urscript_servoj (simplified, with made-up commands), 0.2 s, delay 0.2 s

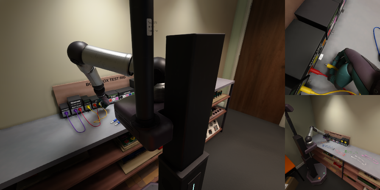R joints -41 77 -45 82 62 31 77, 644 98 29, 33 45 -83, 1 -88 -47, 0, tips 18 35 106, 19 56 107, 6 45 61, -10 44 54, -22 43 49. Torso joints 805. Base. Camera -328 346 515, 76 -52 -38, -58 -82 -3
servoj([-0.7170, 1.3513, -0.7908, 1.4232, 1.0780, 0.5373, 1.3383])
rq_move(255)
set_thumb([0.018, 0.035, 0.106])
set_index([0.019, 0.056, 0.107])
set_middle([0.006, 0.045, 0.061])
set_ring([-0.010, 0.044, 0.054])
set_little([-0.022, 0.043, 0.049])
set_torso([0.805])
set_base([0.000, 0.000, 0.0000])

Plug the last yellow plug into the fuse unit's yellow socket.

servoj([-0.6827, 1.3963, -0.8341, 1.3013, 1.0244, 0.6395, 1.4129])
set_thumb([0.020, 0.048, 0.099])
set_index([0.022, 0.043, 0.099])
set_middle([0.007, 0.045, 0.062])
set_ring([-0.010, 0.044, 0.055])
set_little([-0.021, 0.042, 0.050])
set_base([0.000, 0.000, 0.0001])
